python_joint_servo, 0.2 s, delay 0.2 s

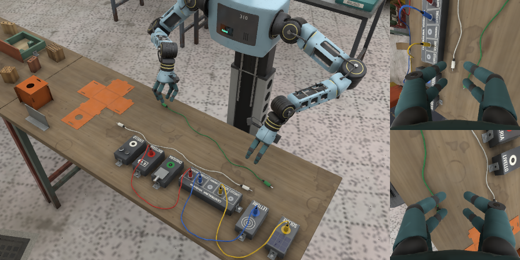R joints 10 46 -31 133 35 -91 70, 406 -177 106, 34 11 -93, 89 -35 29, 30, tips 18 -23 131, 19 23 131, -19 23 131, -19 -23 131. L joints 19 76 -32 115 65 -56 40, 493 326 128, 46 -16 -87, -89 -14 -44, 29, tips 19 23 131, 19 -23 131, -19 -23 131, -19 23 131. Torso joints 801. Base. Camera 1353 663 1194, -57 -40 -72, -58 82 0
right.servo_j([0.181, 0.795, -0.539, 2.316, 0.617, -1.582, 1.215])
right.gripper.move(0.030)
right.move_thumb(0.018, -0.023, 0.131)
right.move_index(0.019, 0.023, 0.131)
right.move_middle(-0.019, 0.023, 0.131)
right.move_ring(-0.019, -0.023, 0.131)
left.servo_j([0.334, 1.323, -0.566, 2.004, 1.140, -0.977, 0.707])
left.gripper.move(0.029)
left.move_thumb(0.019, 0.023, 0.131)
left.move_index(0.019, -0.023, 0.131)
left.move_middle(-0.019, -0.023, 0.131)
left.move_ring(-0.019, 0.023, 0.131)
torso.move(0.801)
base.move(0.000, 0.000, 0.000)

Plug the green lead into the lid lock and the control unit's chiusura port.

right.servo_j([0.162, 0.850, -0.665, 2.361, 0.524, -1.703, 1.189])
left.servo_j([0.332, 1.328, -0.632, 1.948, 1.069, -1.061, 0.532])
